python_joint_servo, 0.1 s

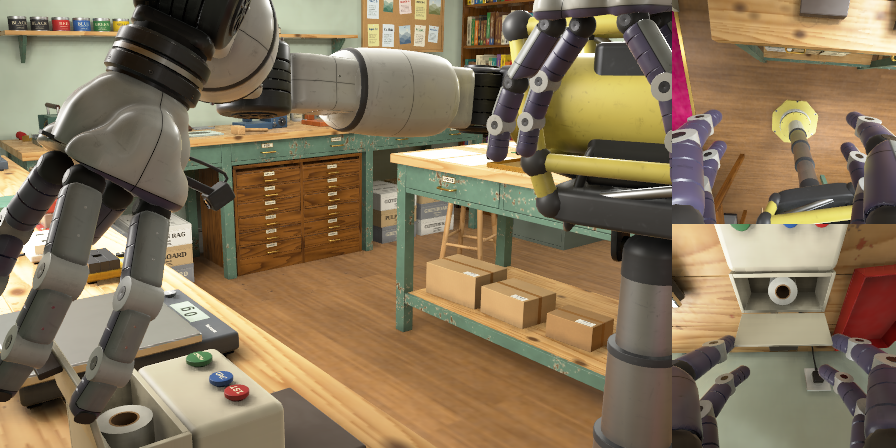R joints 96 18 -82 65 -115 86 150, 1017 -207 194, 48 -12 -87, 24 97 0, 157, tips 30 -92 235, 29 90 234, -29 75 235, -29 -75 235. L joints 115 22 -79 110 -61 100 -8, 465 50 315, 0 0 -100, -20 -98 0, 202, tips 29 117 235, 29 -117 234, -29 -117 234, -29 117 234. Torso joints 582. Camera 1235 333 423, -73 -64 -24, -66 75 -1
right.servo_j([1.670, 0.318, -1.429, 1.134, -2.014, 1.504, 2.612])
right.gripper.move(0.157)
right.move_thumb(0.030, -0.092, 0.235)
right.move_index(0.029, 0.090, 0.234)
right.move_middle(-0.029, 0.075, 0.235)
right.move_ring(-0.029, -0.075, 0.235)
left.servo_j([2.007, 0.380, -1.374, 1.921, -1.060, 1.748, -0.141])
left.gripper.move(0.202)
left.move_thumb(0.029, 0.117, 0.235)
left.move_index(0.029, -0.117, 0.234)
left.move_middle(-0.029, -0.117, 0.234)
left.move_ring(-0.029, 0.117, 0.234)
torso.move(0.582)

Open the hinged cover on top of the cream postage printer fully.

right.servo_j([1.674, 0.316, -1.427, 1.128, -2.013, 1.505, 2.608])
right.gripper.move(0.163)
right.move_thumb(0.030, -0.096, 0.235)
right.move_index(0.029, 0.094, 0.234)
right.move_middle(-0.029, 0.081, 0.235)
right.move_ring(-0.029, -0.081, 0.235)
